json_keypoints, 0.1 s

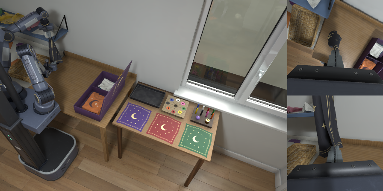R 479 70 273, 92 32 -24, 33 -94 1, 2. L 540 104 510, 10 7 -99, 35 -94 -3, 2. Base. Camera -639 -1207 1564, 64 21 -74, 39 -92 7
{"right": {"points": [369.1, 31.5, 301.4, 475.6, 80.2, 273.0, 482.8, 59.7, 273.1]}, "left": {"points": [528.5, 95.2, 629.0, 544.0, 93.4, 509.5, 536.3, 113.8, 510.2]}, "base": [0.0, 0.0, 0.000]}

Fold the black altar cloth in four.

{"right": {"points": [359.4, 2.7, 316.9, 458.8, 58.6, 278.3, 467.1, 40.4, 278.4]}, "left": {"points": [520.8, 95.2, 628.2, 536.2, 94.1, 508.7, 531.2, 113.4, 509.6]}, "base": [-0.2, -0.1, 0.000]}
